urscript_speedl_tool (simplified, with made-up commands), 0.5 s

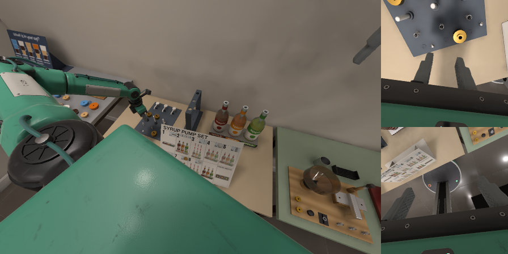R 352 122 207, 0 100 0, 82 0 -58, 110. L -295 661 545, 2 100 0, 65 -1 -76, 38. Base. Head 35 54. Camera 832, 0 81 58, 100 0 0

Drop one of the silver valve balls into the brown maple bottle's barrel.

right: speedl(in_tool([0.001, 0.000, 0.000, 0.00, 0.00, 0.00]), a=5)
right: rq_move(0)
left: speedl(in_tool([-0.056, -0.057, 0.149, 0.00, 0.00, 0.00]), a=5)
left: rq_move(166)
set_base([0.000, 0.000, 0.000])
set_head([0.00, 0.00])
